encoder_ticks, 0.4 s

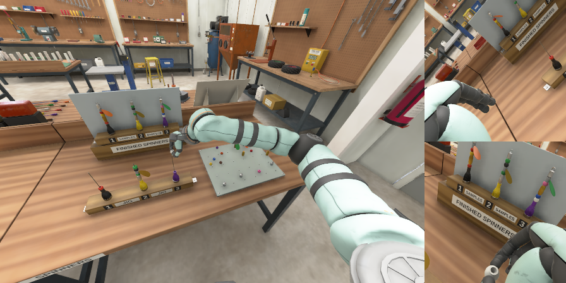R joints 75 50 -55 107 79 -75 96, 545 -36 187, -5 42 -90, 99 12 0, 5, tips 15 24 91, 15 47 92, 6 36 56. L joints -35 84 80 132 130 -105 64, 308 402 317, 0 0 -100, -100 0 0, 81, tips 13 10 103, 18 -89 104, 3 -90 105. Torso joints 228. Base. Head -20 32. Camera 153 -29 550, 72 -29 -63, -34 -94 5
2900,2618,1426,3266,2952,1191,3141,5,15,24,91,15,47,92,6,36,56,1646,3001,2962,3555,3532,857,2779,81,13,10,103,18,-89,104,3,-90,105,228,0,0,2048,1818,2407

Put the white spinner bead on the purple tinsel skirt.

2895,2601,1424,3250,2942,1207,3122,1,14,26,90,16,44,90,6,36,56,1646,3001,2962,3555,3532,857,2779,81,13,10,103,18,-89,104,3,-90,105,228,0,0,2048,1819,2407
